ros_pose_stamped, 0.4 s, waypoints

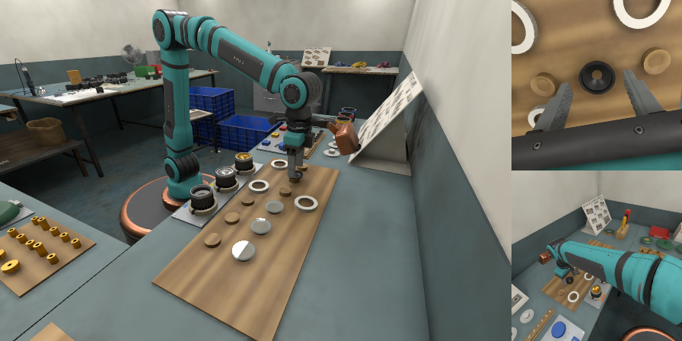R 611 -352 46, 0 0 -100, 32 95 0, 64. Camera 585 -986 391, -13 86 -49, 99 14 -2
pose: {position: {x: 0.6107, y: -0.3520, z: 0.0458}, orientation: {x: 0.164, y: 0.986, z: 0.001, w: 0.001}}
gripper: {position: 0.0642}

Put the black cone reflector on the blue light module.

pose: {position: {x: 0.6114, y: -0.3520, z: 0.0323}, orientation: {x: 0.164, y: 0.986, z: 0.001, w: 0.000}}
